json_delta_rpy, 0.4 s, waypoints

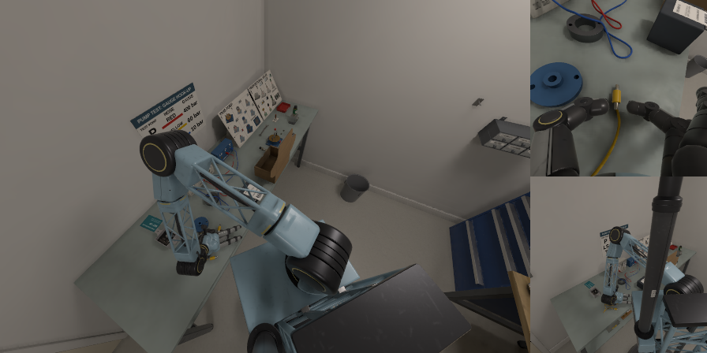R 427 286 28, 63 -39 -67, -43 -89 12, 26, tips 0 -27 158, 30 123 157, 0 23 159, -30 124 157. Base. Camera 9 176 986, 56 -23 -80, -38 -93 0

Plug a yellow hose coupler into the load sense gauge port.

{"arm": {"position": {"x": 2.1, "y": -1.2, "z": -21.1}, "rotation": {"roll": 0.2, "pitch": 0.5, "yaw": 0.4}, "grip": 0.16, "thumb": {"thumb_x": 0.0, "thumb_y": 1.1, "thumb_z": 0.0}, "index": {"index_x": 0.0, "index_y": 0.9, "index_z": -0.9}, "middle": {"middle_x": 0.0, "middle_y": 0.6, "middle_z": 0.7}, "ring": {"ring_x": 0.0, "ring_y": -0.6, "ring_z": 0.8}}}
